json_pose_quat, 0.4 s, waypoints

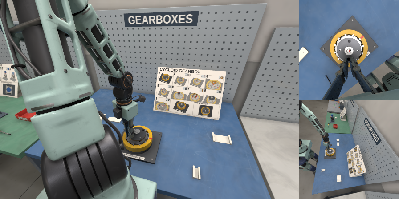R 336 88 99, 0 0 -100, -44 -90 0, 9. Base. Camera -72 -148 584, 80 25 -54, 28 -96 -3
{"arm": {"position": [0.336, 0.088, 0.099], "rotation": [0.001, 0.974, -0.227, 0.000], "gripper": 0.009}, "base": [0.000, 0.000, 0.000]}

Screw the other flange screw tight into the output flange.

{"arm": {"position": [0.341, 0.093, 0.099], "rotation": [0.001, 0.764, -0.646, -0.001], "gripper": 0.000}}
